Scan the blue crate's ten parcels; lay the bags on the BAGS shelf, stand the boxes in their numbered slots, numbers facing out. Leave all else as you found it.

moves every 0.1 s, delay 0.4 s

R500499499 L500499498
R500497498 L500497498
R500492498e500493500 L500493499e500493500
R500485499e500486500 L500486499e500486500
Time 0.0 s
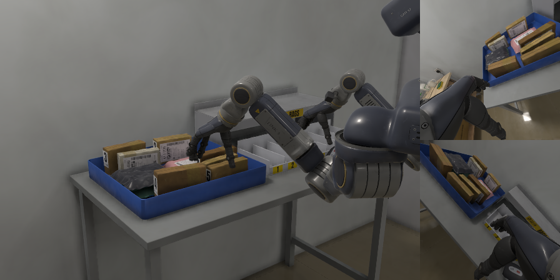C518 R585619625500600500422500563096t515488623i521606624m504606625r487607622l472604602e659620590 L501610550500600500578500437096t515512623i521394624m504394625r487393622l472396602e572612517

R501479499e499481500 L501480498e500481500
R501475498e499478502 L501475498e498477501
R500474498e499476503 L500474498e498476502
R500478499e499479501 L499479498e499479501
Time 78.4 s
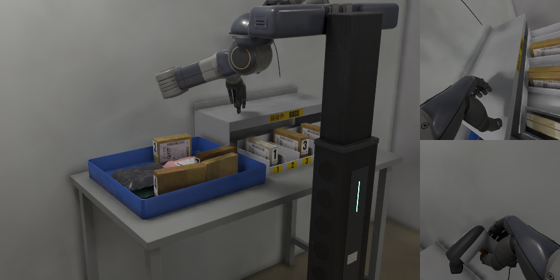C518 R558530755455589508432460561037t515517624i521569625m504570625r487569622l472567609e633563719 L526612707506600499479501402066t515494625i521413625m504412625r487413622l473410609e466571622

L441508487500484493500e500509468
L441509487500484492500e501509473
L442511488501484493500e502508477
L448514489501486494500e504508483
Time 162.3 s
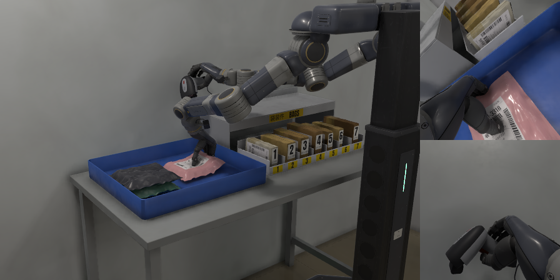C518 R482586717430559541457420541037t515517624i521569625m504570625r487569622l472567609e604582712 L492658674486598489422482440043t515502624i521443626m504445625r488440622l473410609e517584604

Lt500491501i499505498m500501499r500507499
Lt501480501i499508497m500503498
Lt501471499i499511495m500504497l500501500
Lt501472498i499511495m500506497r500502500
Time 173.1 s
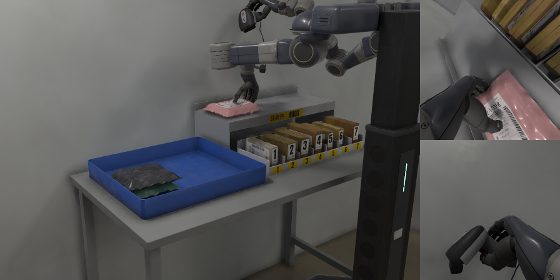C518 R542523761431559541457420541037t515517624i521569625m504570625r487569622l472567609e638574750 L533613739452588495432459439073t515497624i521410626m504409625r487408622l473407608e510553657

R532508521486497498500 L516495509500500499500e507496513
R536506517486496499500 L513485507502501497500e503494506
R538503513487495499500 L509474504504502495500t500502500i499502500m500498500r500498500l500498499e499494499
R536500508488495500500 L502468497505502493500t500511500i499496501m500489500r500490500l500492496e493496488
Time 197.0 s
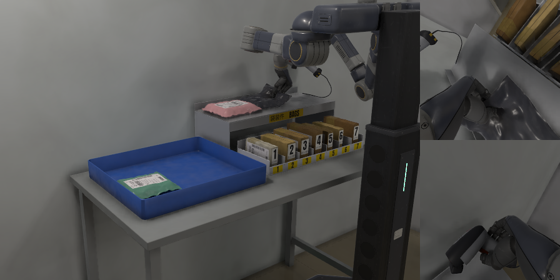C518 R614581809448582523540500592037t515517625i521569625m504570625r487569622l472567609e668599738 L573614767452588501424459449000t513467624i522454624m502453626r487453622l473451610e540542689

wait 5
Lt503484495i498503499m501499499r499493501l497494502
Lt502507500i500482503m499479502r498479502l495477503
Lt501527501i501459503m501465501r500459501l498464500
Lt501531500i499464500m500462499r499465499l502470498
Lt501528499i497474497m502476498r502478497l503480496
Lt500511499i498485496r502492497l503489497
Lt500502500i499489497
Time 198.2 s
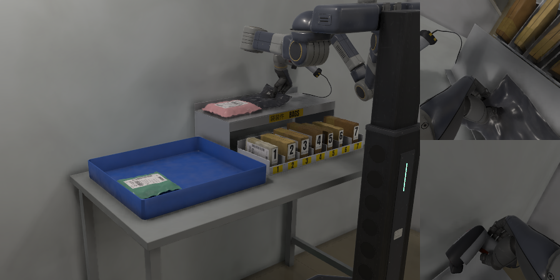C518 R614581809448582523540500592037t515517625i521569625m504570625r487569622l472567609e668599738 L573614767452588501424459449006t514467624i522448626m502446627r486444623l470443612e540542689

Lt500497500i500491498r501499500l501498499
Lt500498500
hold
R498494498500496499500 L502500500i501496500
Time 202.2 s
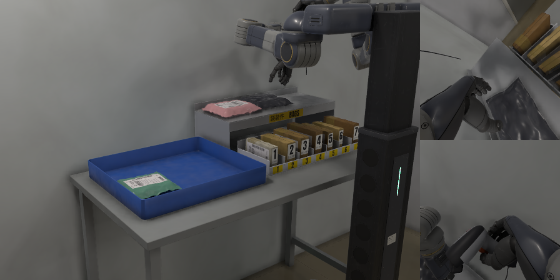C518 R596531780455589508432460561037t515517625i521569625m504570625r487569622l472567609e661567745 L572595763464593506425475439073t515497624i521409625m504409626r488408622l473408608e530535679

B489565499
B489562500
B490558500
B491553500
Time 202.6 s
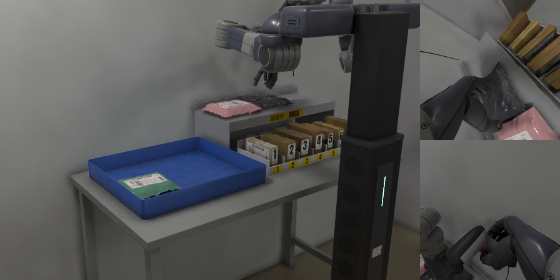C518 R577531760455589508432460561037t515517625i521569625m504570625r487569622l472567609e642568726 L553595744464593506425475439073t515497624i521409625m504409626r488408622l473408608e512536660

B492546499
B493537499
B495528500
B497519500
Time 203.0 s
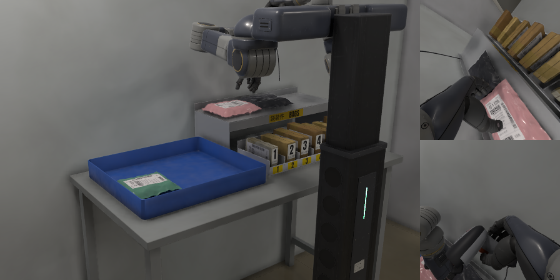C518 R556531740455589508432460561037t515517625i521569625m504570625r487569622l472567609e623568706 L533595724464593506425475439073t515497624i521409625m504409626r488408622l473408608e492536640

B499509500
hold
hold
hold
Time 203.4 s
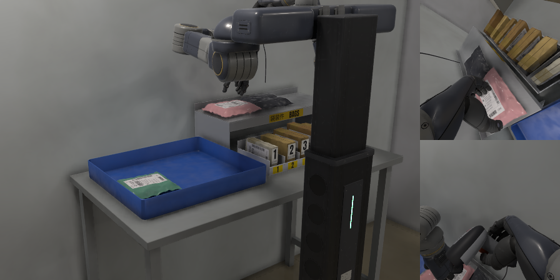C518 R544531727455589508432460562037t515517625i521569625m504570625r487569622l472567609e611568693 L521595711464593506425475439073t515497624i521409625m504409626r488408622l473408608e480536628

hold
hold
hold
hold
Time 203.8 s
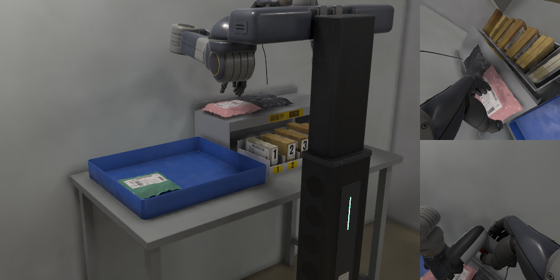C518 R543531727455589508432460562037t515517625i521569625m504570625r487569622l472567609e609568692 L520595711464593506425475439073t515497624i521409625m504409626r488408622l473408608e478536627

Rt502529493
hold
hold
R489496492501499501500 L493502489500500499500t500504500i500496500m500496500r500496500l500497499
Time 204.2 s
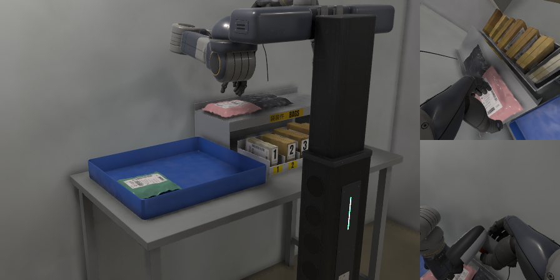C518 R543531726455589508432460562037t515517625i521569625m504570625r487569622l472567609e609568692 L520595710464593506425475439073t515497624i521409625m504409626r488408622l473408608e478536627

R476494485502498502500 L484507480499500498500t500512500i500488500m500487500r500490500l499490496
R462492478503497504500 L473512469498501497500t500514499i500487500m500485500r500488500l499489495
R452491474503496505500 L466516460497501495500e460507471
R448492472503496505500 L464518455496501495500i500497499r500494500e460508466
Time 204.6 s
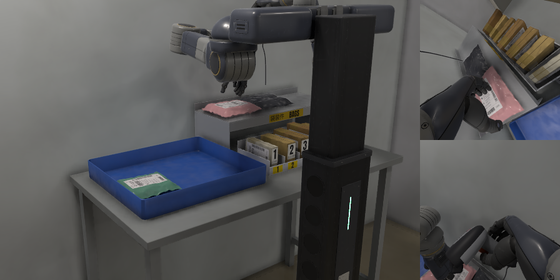C518 R543531727455589508432460562037t515517625i521569625m504570625r487569622l472567609e609568692 L520595710464593506425475439073t515497624i521409625m504409626r488408622l473408608e478536627

R450494473503496506500 L465519455496501495500e463512463
R452498473503496506500 L466520456496501495500e468515463
R453501474503496506500 L465520456496502495500e471515460
R453503474504495506500 L465520456496502496500
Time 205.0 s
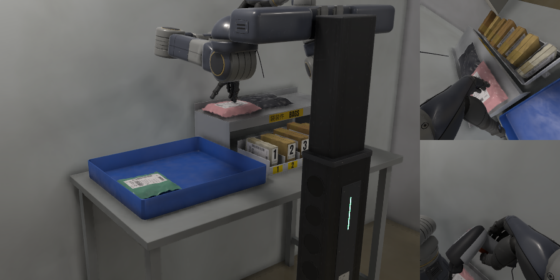C518 R528528719450586509432454557037t515517625i521569625m504570625r487569622l472567609e601568693 L510601698468595504423477441096t515510624i521396625m504395626r488396622l472397603e464538617

R453506474504495506500 L465520457496501496500
R453510475503496506500 L465521457497500497500e483515458
R455512476503496506500 L465521457498500498500e486514455
R457515476503496506500 L466521457498501498500e490514456
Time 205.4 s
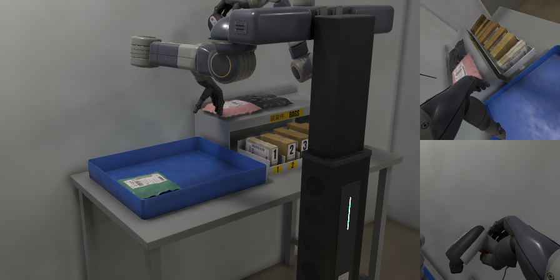C518 R506527708442581509432446551037t515517625i521569625m504570625r487569622l472567609e589570691 L494610679476597499420479444096t515512623i521395625m504394626r488393622l472396602e449543599

R458518476504496506500 L466522457498501498500e494515458
R458521477504496506500 L467523457498500498500e497514458
R458523478503495506500 L467523457498500499500e500513460
R460526478503495506500 L467522458498501499500e502511464
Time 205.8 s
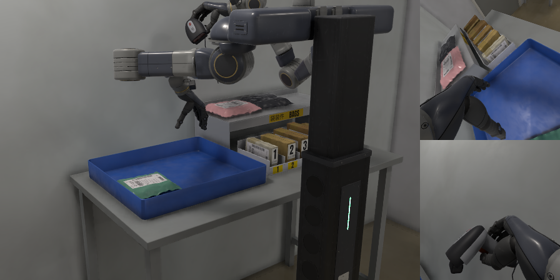C518 R484531697435575509434438543037t515517625i521569625m504570625r487569622l472567609e578575687 L479619660480598496418481445096t515512623i521395625m504394626r488393622l472396602e441550579

R461529479503496506500 L468522460498501498500e504511468
R462532480503496507500 L475517469
R462534480504496507500 L484511479499500500500
R464537481504496506500 L493505489499500500500
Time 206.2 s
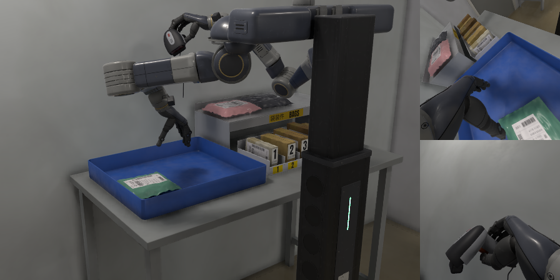C518 R465540687428569508437431535037t515517625i521569625m504570625r487569622l472567609e570582679 L464629641483598493417482446096t515512623i521395625m504394626r488393622l472396602e439556559

R464539481503496506500
R464541481503495506500
R465542481503495506500
R465541481503496507500
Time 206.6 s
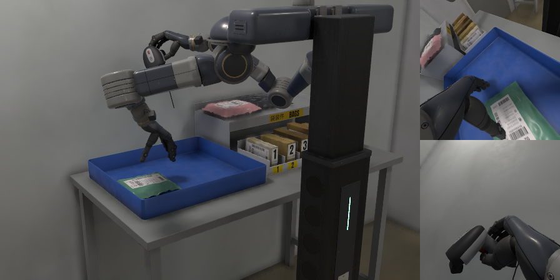C518 R446555678422562507442423527037t515517625i521569625m504570625r487569622l472567609e565590670 L452637627485599492417483447096t515512623i521395625m504394626r488393622l472396602e441560547

R466539482503496506500
R473531486503497505500
R483520491502498504500
R493508496
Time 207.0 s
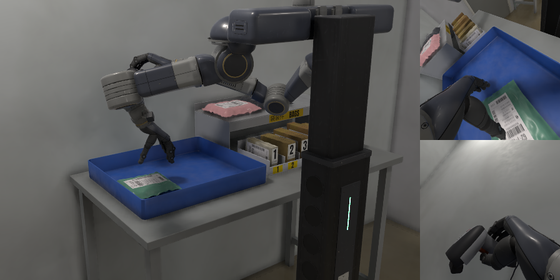C518 R429573670417555504446418519037t515517625i521569625m504570625r487569622l472567609e560594662 L452637626486599491417483447096t515512623i521395625m504394626r488393622l472396602e441560547

R500500499
R502497500
hold
hold
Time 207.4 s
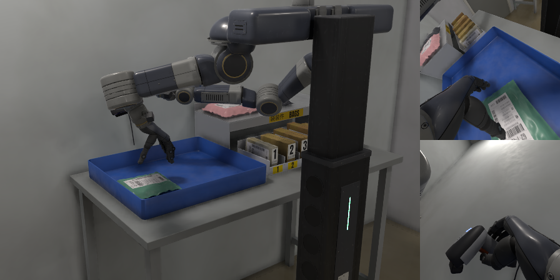C518 R416588663413549502452413513037t515517625i521569625m504570625r487569622l472567609e551592655 L452637626486599491417483447096t515512623i521395625m504394626r488393622l472396602e441560547

hold
R503498500 L502500500
R504497501
hold
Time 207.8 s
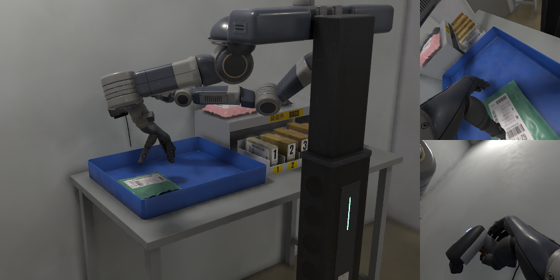C518 R416588663413548502452413513037t515517625i521569625m504570625r487569622l472567609e551591654 L452637626486599491417483447096t515512623i521395625m504394626r488393622l472396602e441560547

hold
L501499500
hold
hold
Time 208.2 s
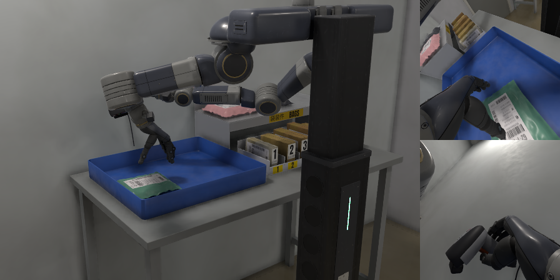C518 R416588663413549502452413513037t515517625i521569625m504570625r487569622l472567609e551591655 L452638626486599491417483447096t515512623i521395625m504394626r488393622l472396602e441560547

hold
hold
hold
hold
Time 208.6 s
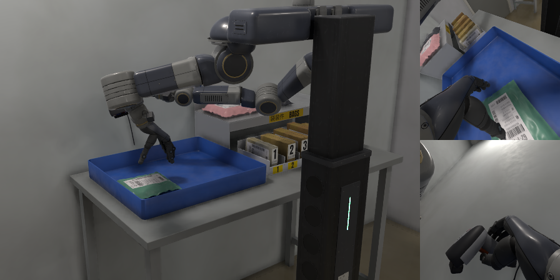C518 R416588663413549502452413513037t515517625i521569625m504570625r487569622l472567609e551591655 L452638627486599491417483447096t515512623i521395625m504394626r488393622l472396602e441560547

hold
hold
hold
L502507500
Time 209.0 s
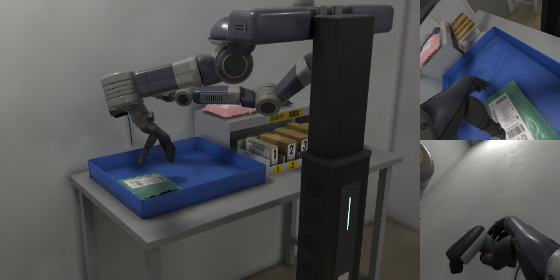C518 R416588663413549502452413513037t515517625i521569625m504570625r487569622l472567609e551591655 L452638627486599491417483447096t515512623i521395625m504394626r488393622l472396602e441560547

L502516500499499500500
Rt501529492 L503527501499498501500
L503534502500498501500e504518507
L502531501500498500500e504516508
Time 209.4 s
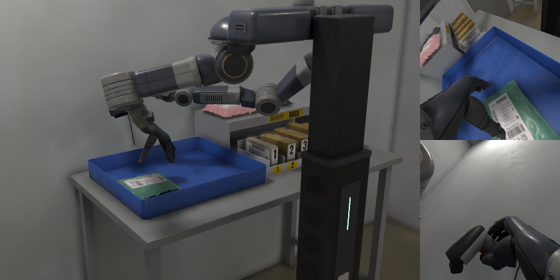C518 R416588663413549502452413513037t515517625i521569625m504570625r487569622l472567609e551591655 L452638627486599491417483447096t515512623i521395625m504394626r488393622l472396602e441560547

L502524500e503512507
L502517500e503510505
L502510500t500492502i500504501m500504500r500504500l500502501
L501504500t500491502i500505501m500505500r500505500l500503502
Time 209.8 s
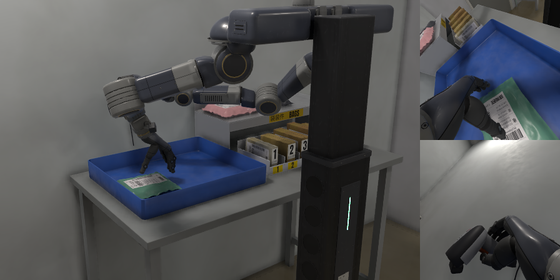C518 R416588663413549502452413513037t515517624i521569625m504570625r487569622l472567609e551591655 L452649627485598490418482446096t515512623i521395625m504394626r488393622l472396602e442566549

L501501499t500491501
Lm500505500r500504500
Lt500494501m500505500r500504500l501503501
Lt500493501m500505500r500504500l501503502
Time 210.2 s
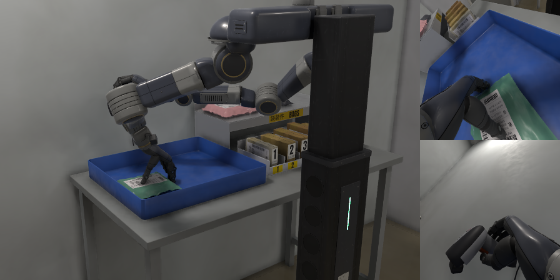C518 R416588663413548502452413513037t515518624i521569625m504570625r487569622l472567609e551591655 L453657627486598490418482445096t515511623i521397625m504395626r488394622l472396603e443571551

Lm500505500r500504500
Lm500505500r500504500l500499500
Lt501494500i500492498m500505500r500504500l499500500
Lm500505500r500505500l500502501
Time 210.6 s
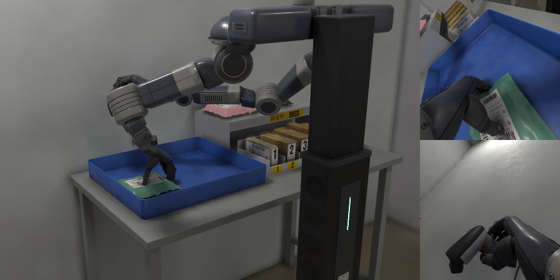C518 R416588663413549502452413513037t515518624i521569625m504570625r487569622l472567609e551591655 L452657627486598490418482445089t515506624i521404627m504401625r488400622l472400605e443571551

Lt500493500m500505500r500505500l500504502
Lt500492501m500505500r500505500l500505502
Lt500492501m500505500r500505500
Lm500505500r500505500l500504501
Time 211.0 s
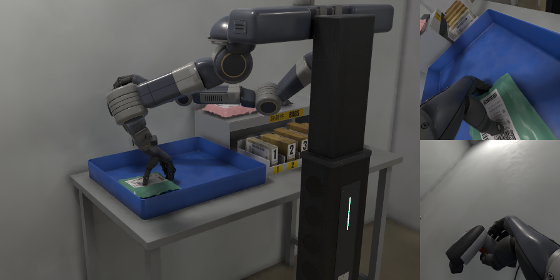C518 R416588663413549502452413513037t515518624i521569625m504570625r487569622l472567609e551591655 L452657627486598490418482445085t515504624i521403627m504406625r488404622l472401605e443571551

Lm500505500r499505500l500507501
Lt500499500m500505500r499505500l500508501
Lm500505500r500505500l500507501
Lm501505500r500505500l500506500
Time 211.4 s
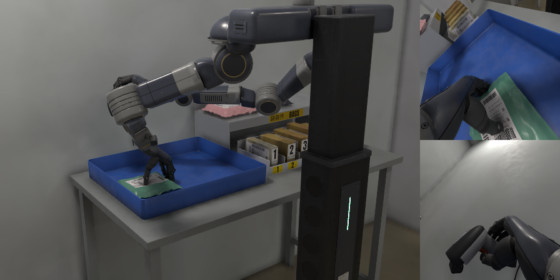C518 R416588663413549502452413513037t515518624i521569625m504570625r487569622l472567609e551591655 L452657627486598490418482445082t515501624i521397625m504410625r488409622l473407608e443571551

Lm501505500r500505500l500505500
Lm500505500r500505500l500505500
Lm500505500r500505500l500505500
Lm500506500r500505500l500505500
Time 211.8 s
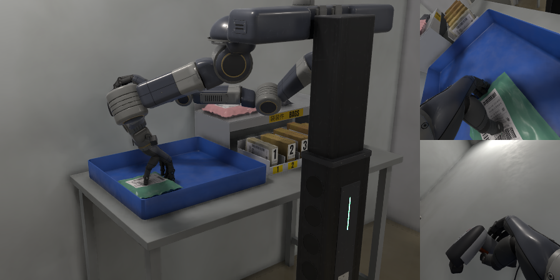C518 R416588663413549502452413513037t515518624i521569625m504570625r487569622l472567609e551591655 L452657627486598490418482445081t515502624i521397625m503415626r487414622l473416609e443571551

Lm500506500r500505500l500505500
Lm500506500r500505500l500505500
Lm500506500r500505500l500505500
Lm500507499r500505500l500505500
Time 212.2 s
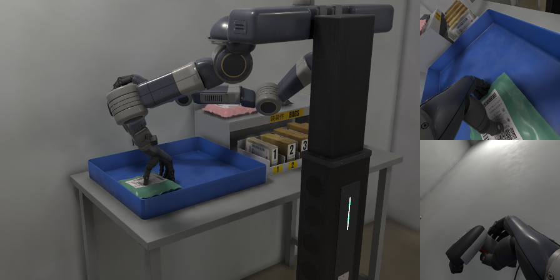C518 R416588663413549502452413513037t515518624i521569625m504570625r487569622l472567609e551591655 L452657627486598490418482445079t515502624i521397625m504419626r487418622l473423609e443571551

Lm500507499r500505500l500505500
Lm501507499r500506500l500505500
Lm501506500r500506500l500505500
Lm500506500r500506500l500505500
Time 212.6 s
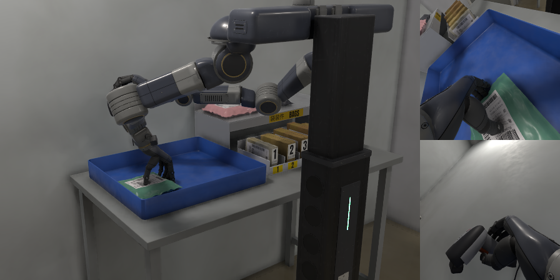C518 R416588663413549502452413513037t515518624i521569625m504570625r487569622l472567609e551591655 L452657627486598490418482445077t515502624i521397625m504425626r487423622l473428609e443571551

Lm500506500r500506499l500505500
Lm500507499r500507499l500505500
Lm500508499r500506499l500505500
Lm500508499r500506500l500505500
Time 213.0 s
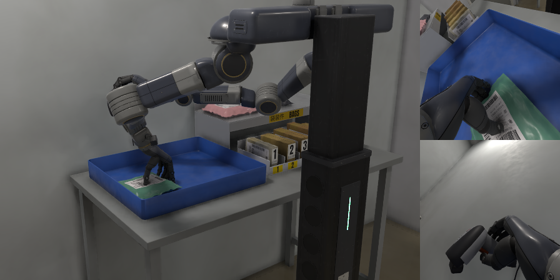C518 R416588663413549502452413513037t515518624i521569625m504570625r487569622l472567609e551591655 L452657627486598490418482445074t515502624i521397625m504430626r487428622l473434609e443571551

Lm500507499r500505500l500506500
Lm501508499r500506500l500506500
Lm501508499r500506499l500506500
Lm501508499r500506499l500506500
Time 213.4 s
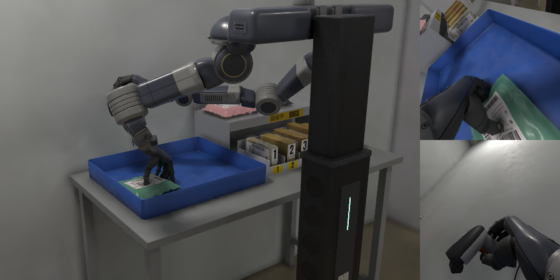C518 R416588663413549502452413513037t515518624i521569625m504570625r487569622l472567609e551591655 L452657627486598490418482445071t515502624i521397625m503436626r487434622l473439609e443571551

Lm500508499r500506499l500506500
Lm500508499r501506500
Lm500508499r501506500
Lm500509498r500506500
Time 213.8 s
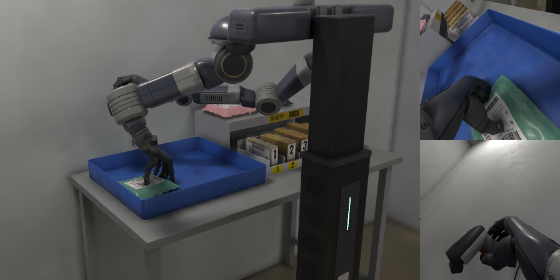C518 R416588663413549502452413513037t515518624i521569625m504570625r487569622l472567609e551591655 L452657627486598490418482445068t516502624i521397625m504441627r487440622l472446610e443571551

Lt500488501i500504501m500505497r500484499l498483501
Lt500477500i500510502m501506495l500475499
Lt500470499i500513503m501508495l501479499
L501500500t500472498i500509501m501510495r500496500l501491499
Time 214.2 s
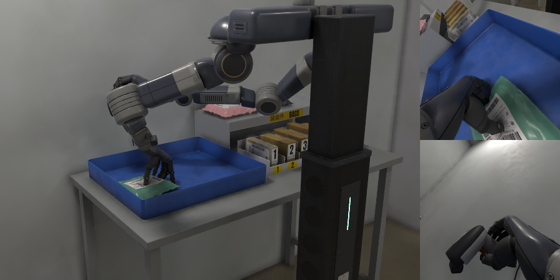C518 R416588663413549502452413513037t515518624i521569625m504570625r487569622l472567609e551591655 L452657627486598490418482445066t516502624i521397625m504447627r488445622l473451610e443571551

L502501500t501475496i500508499m501511496r500505500l500503500
Lt501478496i500507498r500508500l500507500
Lt501481496i500506497r500508500l500507500
Lt500482496i500505498r500506500l500506500
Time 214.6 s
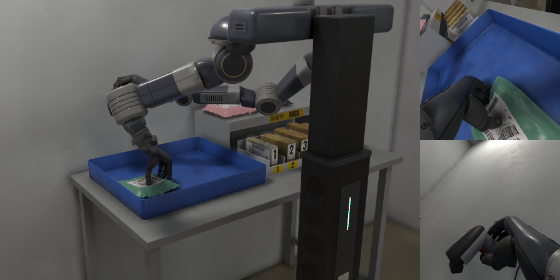C518 R416588663413549502452413513037t515518624i521569625m504570625r487569622l472567609e551591655 L452657627485598490418482445043t516488625i521411628m504450625r487429621l473428609e443571551

Lt500481495i500506498r500507500l500507500
Lt500480495i500507499r500508500l500508500
Lt500480495i500506499r500507500l500507500
Li500505499l500505499
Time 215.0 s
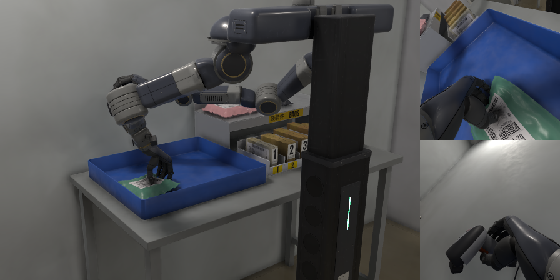C518 R416588663413548502452413513037t515518624i521569625m504570625r487569622l472567609e551591655 L452657627485598490418482445026t517477624i521420626m504452625r487437622l472435609e443571551

Lt500481494i500505499r500504500l500504499
Ll500503500
Ll500503500
Lt500482495i500503500r500503499
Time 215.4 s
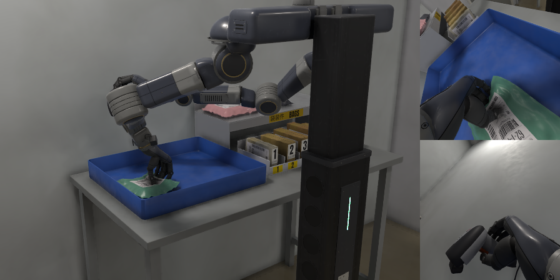C518 R416588663413549502452413513037t515518624i521569625m504570625r487569622l472567609e551591655 L452657627485598490418482445019t517472623i520426625m504452626r487445622l472443610e443571551

Ll501503500
Lt500481494i500504499
Lt499483494i500503499m501507496l500501500
Lt498490497i500503500m500498498r500496500l499495500
Lt497499500i501503501m500487500r501489500l500491500
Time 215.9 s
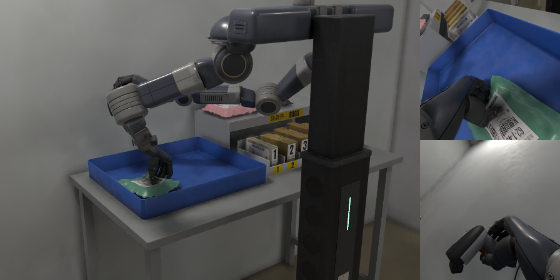C518 R416588663413549502452413513037t515518624i521569625m504570625r487569622l472567609e551591655 L452657627485598490418482445016t518471623i520428624m504452626r487447622l472446609e443571551

Lt497503501m500483500r500485500l500488500
Lt497501501m500487500r501489499l501487499
Lt497497500i500504500m500491499r501493498l501491499
Lt498492499i500505500m500505499r501506499l500505499
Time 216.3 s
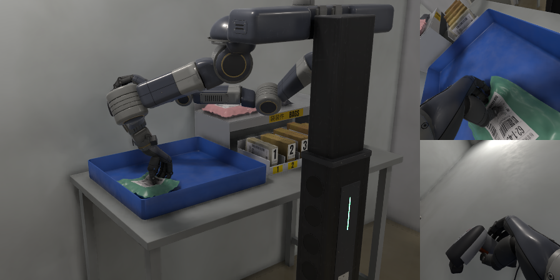C518 R416588663413548502452413513037t515518624i521569625m504570625r487569622l472567609e551591655 L452657627485598490418482445015t518470623i520430624m504450626r487447622l472446610e443571551

Lt499492499i500506500m500505500r500505500l500505500
Lt499494499i500506500l500505500
Lt499495499i500507499m500505500r500505500l500505500
Li500508499m500506499r500506500
